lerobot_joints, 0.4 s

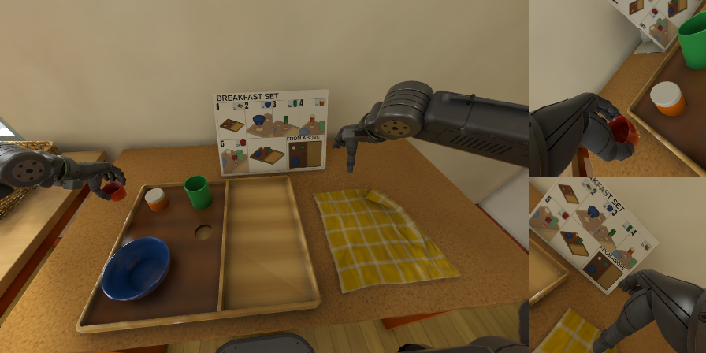R joints 116 66 -108 120 71 -68 58, 508 -254 175, 0 0 -100, 100 0 0, 81, tips 13 -10 103, 18 89 104, 3 90 105, -11 90 102, -24 88 86. L joints 102 79 -107 104 84 -48 12, 525 373 97, 0 0 -100, -96 28 0, 41, tips 13 -13 104, 18 -65 105, 4 -67 105, -10 -61 102, -23 -62 92. Torso joints 611. Base. Camera 134 -8 503, 70 -7 -71, -10 -99 0
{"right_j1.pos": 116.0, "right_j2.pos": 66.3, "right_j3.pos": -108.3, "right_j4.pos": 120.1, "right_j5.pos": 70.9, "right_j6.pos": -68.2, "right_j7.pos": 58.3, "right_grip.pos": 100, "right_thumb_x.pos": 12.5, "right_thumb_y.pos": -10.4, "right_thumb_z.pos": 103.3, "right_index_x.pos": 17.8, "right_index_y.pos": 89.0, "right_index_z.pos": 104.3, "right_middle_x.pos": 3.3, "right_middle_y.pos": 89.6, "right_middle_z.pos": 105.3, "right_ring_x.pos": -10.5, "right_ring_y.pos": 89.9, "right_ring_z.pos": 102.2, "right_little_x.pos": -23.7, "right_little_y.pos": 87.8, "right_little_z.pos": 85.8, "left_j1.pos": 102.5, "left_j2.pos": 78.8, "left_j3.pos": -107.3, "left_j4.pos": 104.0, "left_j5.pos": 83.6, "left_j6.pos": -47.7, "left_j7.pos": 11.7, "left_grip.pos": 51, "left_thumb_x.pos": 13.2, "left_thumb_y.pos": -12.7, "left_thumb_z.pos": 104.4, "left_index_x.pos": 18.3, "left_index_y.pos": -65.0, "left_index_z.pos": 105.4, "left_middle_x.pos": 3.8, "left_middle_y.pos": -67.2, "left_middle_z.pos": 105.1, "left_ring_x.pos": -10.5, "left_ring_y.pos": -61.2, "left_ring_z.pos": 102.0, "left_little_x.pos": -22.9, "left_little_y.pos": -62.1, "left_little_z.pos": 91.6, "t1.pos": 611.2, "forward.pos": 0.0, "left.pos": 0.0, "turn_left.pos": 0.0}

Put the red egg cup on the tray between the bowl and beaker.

{"right_j1.pos": 115.9, "right_j2.pos": 66.3, "right_j3.pos": -108.3, "right_j4.pos": 120.1, "right_j5.pos": 70.8, "right_j6.pos": -68.1, "right_j7.pos": 58.3, "right_grip.pos": 100, "right_thumb_x.pos": 12.5, "right_thumb_y.pos": -10.3, "right_thumb_z.pos": 103.3, "right_index_x.pos": 17.8, "right_index_y.pos": 89.0, "right_index_z.pos": 104.3, "right_middle_x.pos": 3.3, "right_middle_y.pos": 89.6, "right_middle_z.pos": 105.3, "right_ring_x.pos": -10.6, "right_ring_y.pos": 89.9, "right_ring_z.pos": 102.2, "right_little_x.pos": -23.7, "right_little_y.pos": 87.8, "right_little_z.pos": 85.8, "left_j1.pos": 102.0, "left_j2.pos": 83.8, "left_j3.pos": -105.3, "left_j4.pos": 125.3, "left_j5.pos": 80.1, "left_j6.pos": -50.7, "left_j7.pos": 15.8, "left_grip.pos": 32, "left_thumb_x.pos": 13.5, "left_thumb_y.pos": -27.9, "left_thumb_z.pos": 101.9, "left_index_x.pos": 17.8, "left_index_y.pos": -56.1, "left_index_z.pos": 104.2, "left_middle_x.pos": 3.8, "left_middle_y.pos": -61.9, "left_middle_z.pos": 104.1, "left_ring_x.pos": -9.8, "left_ring_y.pos": -60.0, "left_ring_z.pos": 101.9, "left_little_x.pos": -23.0, "left_little_y.pos": -62.0, "left_little_z.pos": 91.6, "t1.pos": 611.3, "forward.pos": 0.1, "left.pos": -0.1, "turn_left.pos": 0.0}
